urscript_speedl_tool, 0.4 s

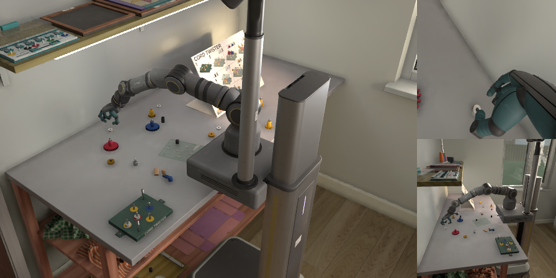R -431 1060 1662, 1 100 -1, -93 1 38, 18, tips 14 18 91, 14 61 91, 5 37 63. Base. Camera 1110, 0 57 82, 100 0 0

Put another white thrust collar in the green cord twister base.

speedl(in_tool([-0.015, 0.016, 0.029, 0.00, 0.00, 0.02]), a=5)
rq_move(196)
set_thumb([0.000, 0.000, 0.000])
set_index([0.000, 0.000, 0.000])
set_middle([0.000, 0.000, 0.000])
set_base([0.000, 0.000, 0.000])
